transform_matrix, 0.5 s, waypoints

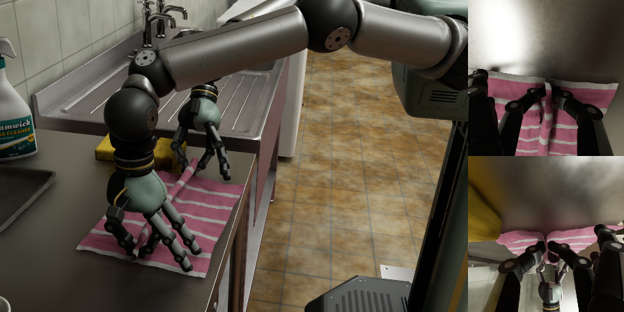R 583 346 40, 5 66 -75, -100 8 0, 0, tips 0 -7 146, 23 78 145, 0 9 148, -23 78 145. L 606 613 23, -2 2 -100, 99 -11 -2, 0, tips 0 16 145, 23 -89 140, 0 -2 147, -23 -88 141. Camera 381 1247 529, 11 -89 -45, -99 -14 4
right matrix: -0.059 -0.997 0.052 0.583 -0.750 0.078 0.657 0.346 -0.659 0.000 -0.753 0.040; gripper: 0.000; thumb: 0.000 -0.007 0.146; index: 0.023 0.078 0.145; middle: 0.000 0.009 0.148; ring: -0.023 0.078 0.145
left matrix: 0.110 0.994 -0.019 0.606 0.994 -0.109 0.022 0.613 0.019 -0.021 -1.000 0.023; gripper: 0.000; thumb: 0.000 0.016 0.145; index: 0.023 -0.089 0.140; middle: 0.000 -0.002 0.147; ring: -0.023 -0.088 0.141

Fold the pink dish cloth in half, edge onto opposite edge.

right matrix: -0.059 -0.997 0.051 0.583 -0.751 0.078 0.656 0.347 -0.658 0.000 -0.753 0.059; thumb: 0.000 0.007 0.139; middle: 0.000 -0.012 0.138
left matrix: 0.110 0.994 -0.025 0.605 0.994 -0.109 0.021 0.614 0.019 -0.027 -0.999 0.053; thumb: 0.000 0.005 0.140; index: 0.023 -0.084 0.142; middle: 0.000 0.015 0.137; ring: -0.023 -0.088 0.140
